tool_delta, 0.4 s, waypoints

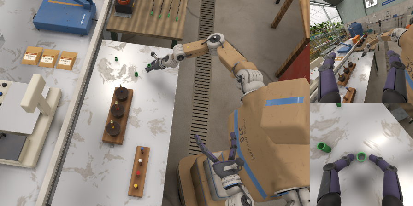R 18 1366 988, -51 77 39, 62 0 79, 36, tips 0 -26 146, 0 27 146. L 250 878 330, -20 7 98, 95 25 17, 126, tips 0 75 146, 0 -74 147. Base. Camera 1387, 3 88 47, 100 -4 0

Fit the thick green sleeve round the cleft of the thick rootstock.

R500500500500500500486t500508500i500492500 L500500499500500500500
